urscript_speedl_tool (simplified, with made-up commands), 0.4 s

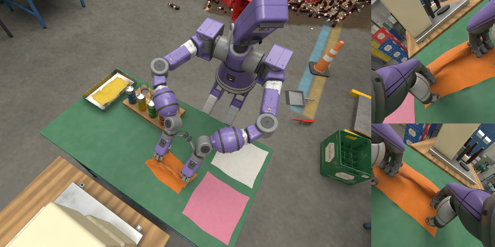R -50 1018 425, 4 100 4, -58 6 -81, 30, tips 15 24 124, 21 69 125, 4 69 125, -12 70 122. L 73 1016 328, 3 100 5, 58 -5 81, 29, tips 15 -25 125, 21 -68 125, 4 -69 125, -13 -70 122. Base. Camera 1035, 5 85 53, 100 -6 0

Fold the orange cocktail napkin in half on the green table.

right: speedl(in_tool([0.000, 0.000, 0.004, 0.00, 0.00, 0.00]), a=5)
right: rq_move(176)
right: set_thumb([0.000, 0.000, 0.000])
right: set_index([0.000, 0.000, 0.000])
right: set_middle([0.000, 0.000, 0.000])
right: set_ring([0.000, 0.000, 0.000])
left: speedl(in_tool([0.001, -0.001, 0.005, 0.00, 0.00, 0.00]), a=5)
left: rq_move(178)
left: set_thumb([0.000, 0.000, 0.000])
left: set_index([0.000, 0.000, 0.000])
left: set_middle([0.000, 0.000, 0.000])
left: set_ring([0.000, 0.000, 0.000])
set_base([0.000, 0.000, 0.000])
